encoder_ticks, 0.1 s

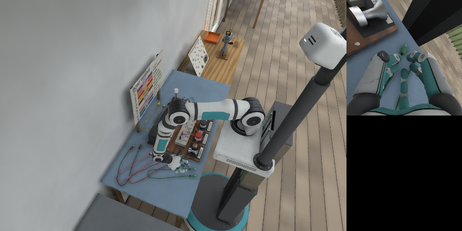R joints -25 83 87 -1 56 -70, 317 116 858, -65 -32 -69, -20 95 -25, 28, tips 0 -22 147, 21 -7 147, 13 17 147, -13 18 146, -21 -7 147. Torso joints 954. Base. Camera 178 816 2196, 22 -62 -76, -93 -38 4
1764,2992,3043,2036,2681,1252,28,0,-22,147,21,-7,147,13,17,147,-13,18,146,-21,-7,147,954,0,0,2048

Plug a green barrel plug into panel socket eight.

1767,3004,3036,2036,2673,1228,28,0,-22,147,22,-7,147,13,18,147,-13,18,147,-21,-7,147,954,0,0,2048
